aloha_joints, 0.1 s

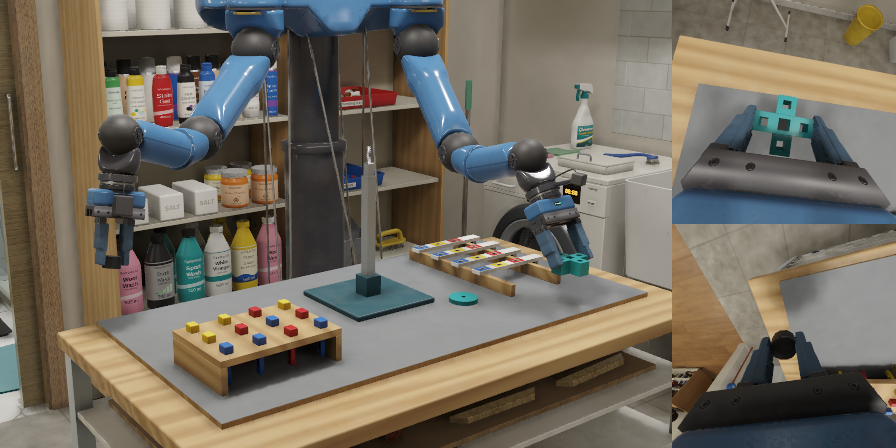R joints 38 57 50 0 -92 -51, 632 -641 143, 21 -16 -97, -20 96 -20, 33. L joints -3 44 61 -10 -71 -164, 800 218 97, 56 13 -82, 23 -97 0, 75. Torso joints 685. Base. Camera 2213 -791 612, -91 33 -26, 35 94 0
[-0.045, 0.770, 1.060, -0.167, -1.239, -2.858, 0.80, 0.658, 0.994, 0.870, 0.004, -1.601, -0.883, 0.35, 0.685, 0.000, 0.000, 0.000]

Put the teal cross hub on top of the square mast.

[-0.045, 0.774, 1.074, -0.166, -1.256, -2.861, 0.68, 0.658, 0.994, 0.872, 0.004, -1.602, -0.883, 0.23, 0.685, 0.000, 0.000, 0.000]
